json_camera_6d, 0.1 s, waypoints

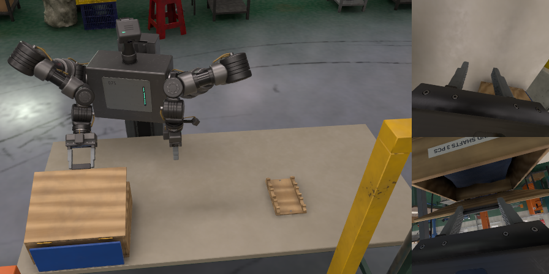R -473 108 1504, 8 97 -25, 99 -5 9, 70. L -120 60 1572, -1 78 62, 11 62 -78, 49. Base. Camera 1259, 1 -78 -63
{"right": {"position": [-0.473, 0.108, 1.504], "rotation": [-0.073, 0.250, 0.965, 0.995, -0.055, 0.089], "gripper": 0.070}, "left": {"position": [-0.120, 0.060, 1.572], "rotation": [0.994, -0.056, 0.093, 0.107, 0.622, -0.775], "gripper": 0.049}, "base": [0.000, 0.000, 0.000]}

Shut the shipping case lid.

{"right": {"position": [-0.479, 0.128, 1.533], "rotation": [-0.071, 0.274, 0.959, 0.995, -0.053, 0.089], "gripper": 0.064}, "left": {"position": [-0.122, 0.060, 1.572], "rotation": [0.994, -0.057, 0.092, 0.107, 0.623, -0.775], "gripper": 0.049}, "base": [0.000, 0.000, 0.001]}
